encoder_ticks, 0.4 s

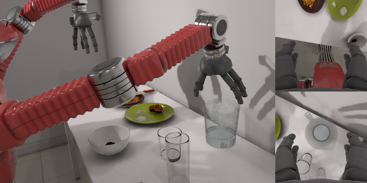R joints 127 36 -99 39 -77 89 -106, 752 -425 194, 29 10 -95, 31 -95 0, 126, tips 19 -74 147, 18 74 147, -18 74 147, -18 -74 147. L joints 158 20 -108 77 -43 104 -36, 504 94 340, 0 0 -100, 0 -100 0, 126, tips 18 74 147, 18 -74 147, -18 -74 147, -18 74 147. Torso joints 209. Camera 127 -946 483, 49 81 -32, 84 -53 -8
3495,2463,926,2487,1169,3064,847,126,19,-74,147,18,74,147,-18,74,147,-18,-74,147,3841,2274,814,2920,1559,3226,1642,126,18,74,147,18,-74,147,-18,-74,147,-18,74,147,209

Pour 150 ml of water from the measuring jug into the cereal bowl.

3481,2465,926,2495,1166,3046,852,126,19,-74,147,18,74,147,-18,74,147,-18,-74,147,3841,2274,814,2920,1559,3226,1642,126,18,74,147,18,-74,147,-18,-74,147,-18,74,147,209
